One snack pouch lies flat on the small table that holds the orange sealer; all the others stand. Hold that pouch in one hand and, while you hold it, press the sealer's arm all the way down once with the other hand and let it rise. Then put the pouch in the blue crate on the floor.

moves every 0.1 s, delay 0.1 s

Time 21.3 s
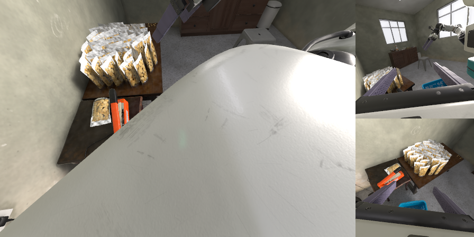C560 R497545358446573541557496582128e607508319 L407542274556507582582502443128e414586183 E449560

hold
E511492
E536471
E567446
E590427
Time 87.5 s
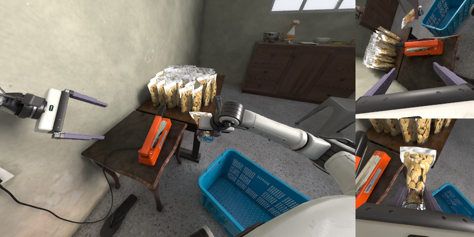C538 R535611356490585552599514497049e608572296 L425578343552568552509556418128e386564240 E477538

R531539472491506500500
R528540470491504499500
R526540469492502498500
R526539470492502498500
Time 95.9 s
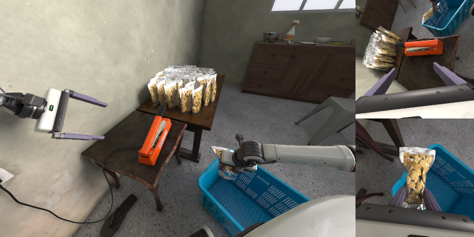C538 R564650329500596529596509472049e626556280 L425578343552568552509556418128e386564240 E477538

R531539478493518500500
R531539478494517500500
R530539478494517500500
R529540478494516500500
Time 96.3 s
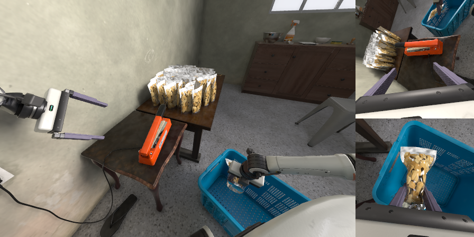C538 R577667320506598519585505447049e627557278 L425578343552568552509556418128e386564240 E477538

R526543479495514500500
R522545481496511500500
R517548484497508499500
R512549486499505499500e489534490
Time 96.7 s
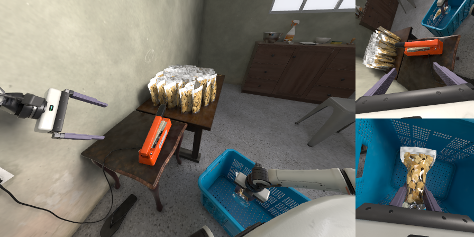C538 R588686311508599510573501431049e626565275 L425578343552568552509556418128e386564240 E477538

R508550488500502499500
R506551490
R505552490501500499500
R505552491
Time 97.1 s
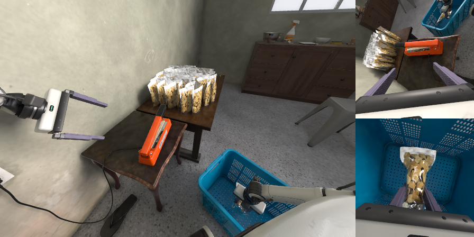C538 R591709306509599509571499429049e620581270 L425578343552568552509556418128e386564240 E477538

R504552492
R504550493
R503542494501501499500
R503533497
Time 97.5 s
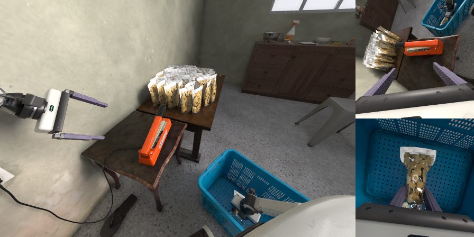C538 R593732303510599509571500429049e607597266 L425578343552568552509556418128e386564240 E477538

R503526498
R502521499
R501516500
R501512500
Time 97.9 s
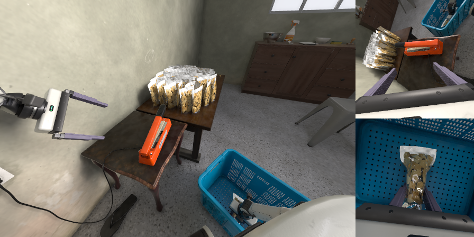C538 R593743302510599510570500429049e594606266 L425578343552568552509556418128e386564240 E477538

R501506500
R500502501
hold
hold
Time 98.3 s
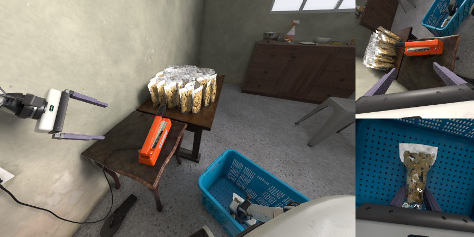C538 R593745302511599510570500429049e589608267 L425578343552568552509556418128e386564240 E477538

hold
hold
hold
R501500499
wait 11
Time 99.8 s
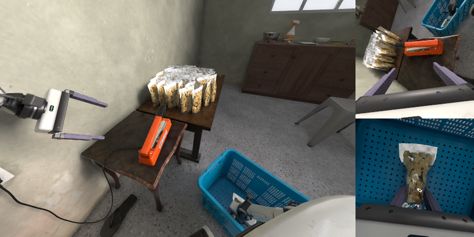C538 R594745302511599510570500429049e588609267 L425578343552568552509556418128e386564240 E477538

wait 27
R500500500500500500540
R500500500500500500540
R500500501500500500540
R500500501500500500540
R500500500500500500540
R500500499500500500538
hold
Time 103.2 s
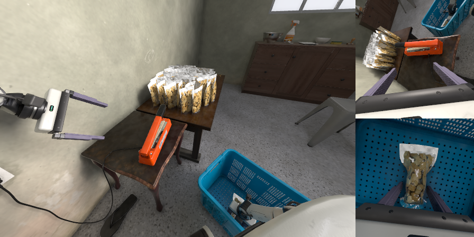C538 R594745302511599510570500429089e588609268 L425578343552568552509556418128e386564240 E477538

R500500500
R500498500
R500486500e525488499
R500473501500500500506
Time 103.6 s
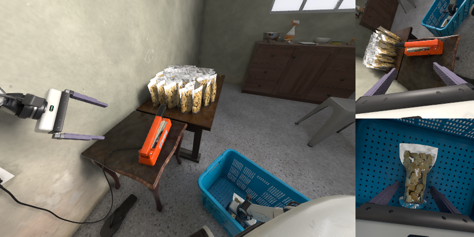C538 R594745302511599510570500429110e589608267 L425578343552568552509556418128e386564240 E477538

R500462502
R498454503500500500512
R497449505
R496449507499500501500
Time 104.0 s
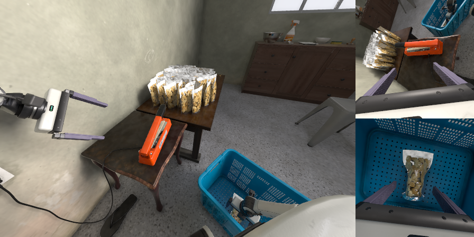C538 R594732302511599510570499429125e607597266 L425578343552568552509556418128e386564240 E477538

R496450509e528462512
R495450509499499501500
R494450510
R494450511499499501500
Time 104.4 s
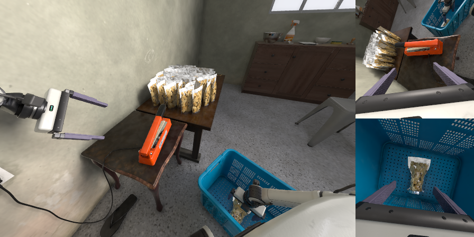C538 R592707306510599510571500429128e620581270 L425578343552568552509556418128e386564240 E477538

R494450513499498501500
R492451515500496500500
R490453519502493499500
R488454522504490498500
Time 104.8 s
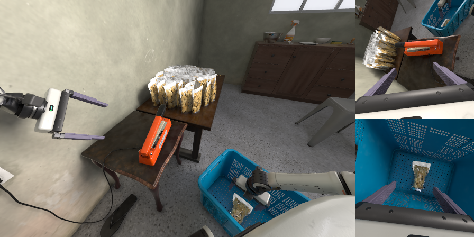C538 R589685312510599510573500432128e626565275 L425578343552568552509556418128e386564240 E477538

R487457524505487497500
R487461525506485496500
R486463525507484496500
R486464525507484496500
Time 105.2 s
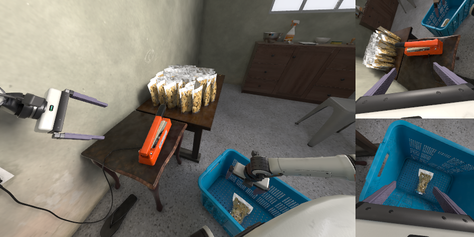C538 R583667321511597520584501446128e627555278 L425578343552568552509556418128e386564240 E477538

R488467523506486496500
R490473518505489497500
R493483512503493498500
R497493505
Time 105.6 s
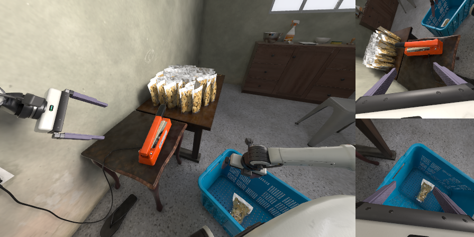C538 R578652331511594531594500465128e627550280 L425578343552568552509556418128e386564240 E477538

hold
hold
hold
hold
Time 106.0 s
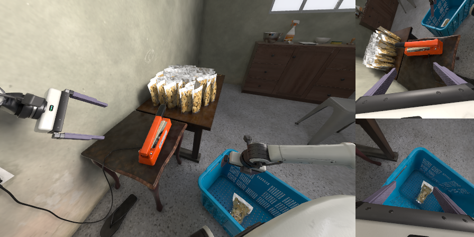C538 R577650332511594532595499468128e627550280 L425578343552568552509556418128e386564240 E477538

hold
hold
hold
hold
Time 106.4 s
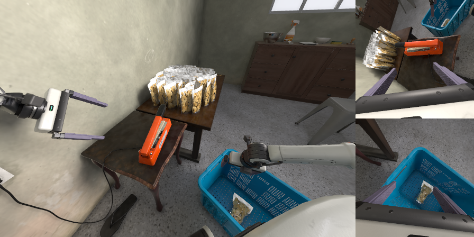C538 R577650332511594532595499468128e627550280 L425578343552568552509556418128e386564240 E477538

hold
hold
hold
hold
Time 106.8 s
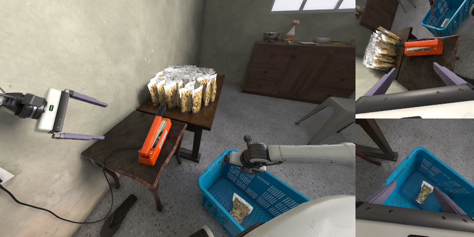C538 R577650332511594532595499468128e627550280 L425578343552568552509556418128e386564240 E477538

done
